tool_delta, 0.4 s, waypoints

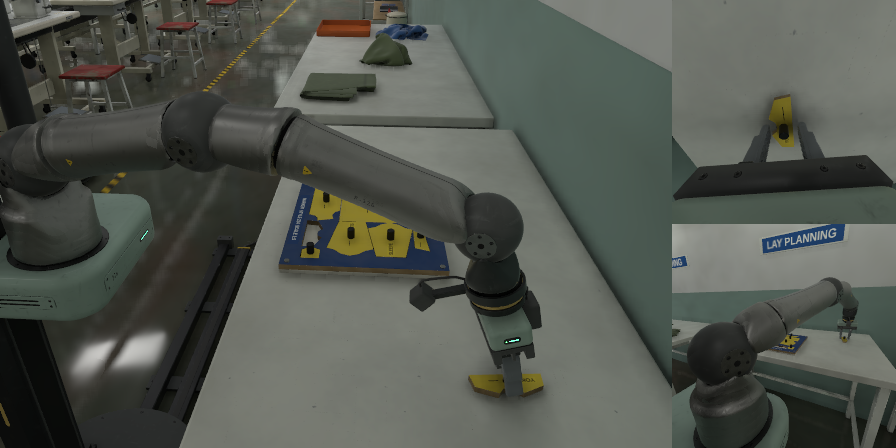R 222 514 520, 26 97 0, -1 0 100, 39. Base. Camera 541, 0 49 87, 100 0 0

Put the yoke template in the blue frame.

R500500500500500500461 B500500500
